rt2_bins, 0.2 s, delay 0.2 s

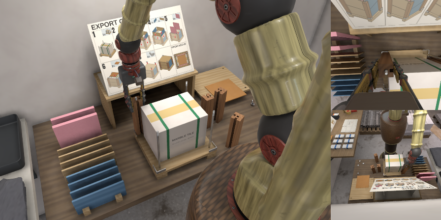R 664 -102 216, 0 -1 -100, -28 -96 1, 39. Base. Camera -40 346 917, 57 -48 -67, -67 -75 -3

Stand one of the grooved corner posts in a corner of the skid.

0 128 128 127 128 129 128 154 128 128 128
